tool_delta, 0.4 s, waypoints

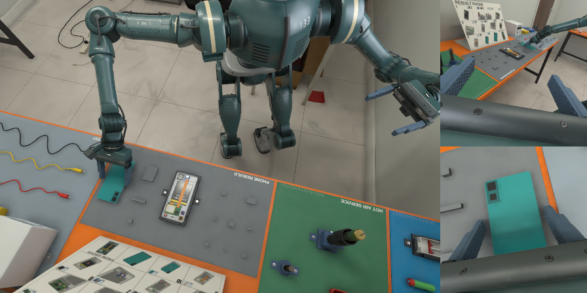R -389 776 259, -17 77 -61, -96 0 26, 87. L 428 537 356, -95 12 -30, -30 3 95, 110. Base. Camera 797, -2 90 44, 100 2 0

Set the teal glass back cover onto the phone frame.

R500500500500500500486 B500500500
